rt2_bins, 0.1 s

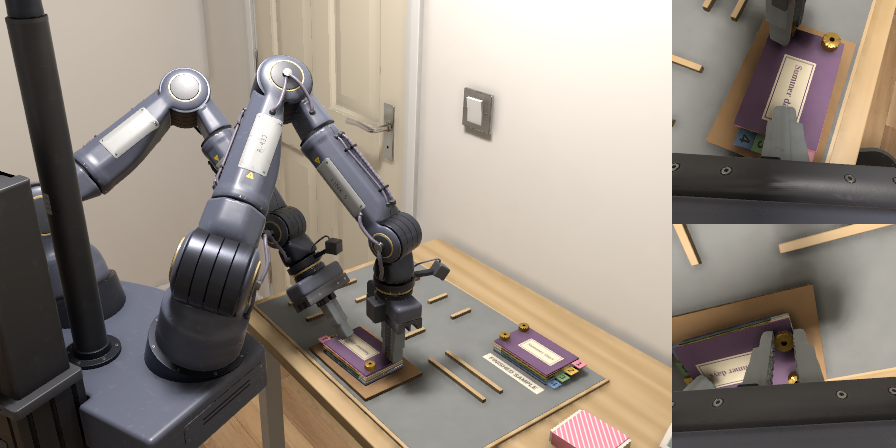R 303 -374 56, 0 0 -100, -53 -85 0, 18. L 312 -270 54, -8 -64 -76, -99 13 0, 0. Base. Camera -619 -853 805, 76 49 -44, 53 -85 -2

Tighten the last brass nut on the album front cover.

0 128 128 128 128 128 112 255 128 128 128 128 128 128 254 128 128 128
